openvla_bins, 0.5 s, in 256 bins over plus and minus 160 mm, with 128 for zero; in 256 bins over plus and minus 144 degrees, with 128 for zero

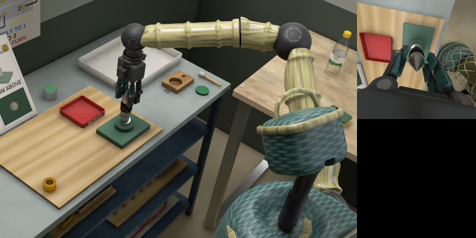R -172 -77 1821, -15 77 62, 71 52 -46, 46. Camera 1276, 16 -76 -63

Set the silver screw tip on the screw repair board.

128 128 128 120 169 162 104
